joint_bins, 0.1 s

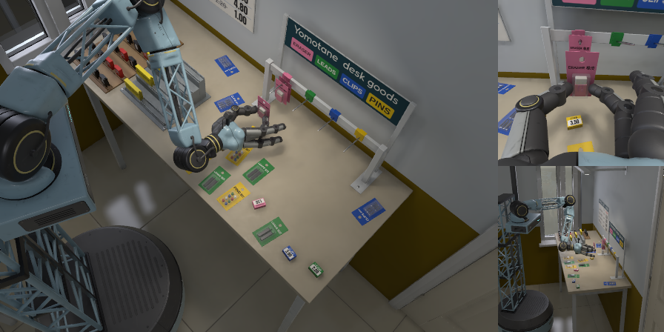R joints -46 86 -34 125 15 -100 131, 700 133 955, 93 34 -13, 34 -94 0, 27, tips 0 -27 176, 30 94 177, 0 24 178, -30 97 176. Torso joints 704. Base. Camera 303 -620 2087, 23 45 -86, 92 -39 4

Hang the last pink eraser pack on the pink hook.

127 123 129 129 130 133 126 21 128 128 128 128 128 128 128 128 128 128 128 128 128 128 128 128
